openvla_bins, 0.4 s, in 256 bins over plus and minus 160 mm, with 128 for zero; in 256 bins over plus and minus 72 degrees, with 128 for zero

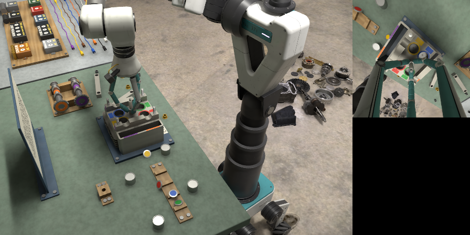R -143 -28 1031, 0 74 67, -57 -55 61, 10, tips 0 -11 199, 10 5 199, -10 6 199. Camera 777, 0 -74 -68

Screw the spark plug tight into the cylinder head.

128 128 127 128 195 190 24 128 128 128 128 128 128 128 128 128
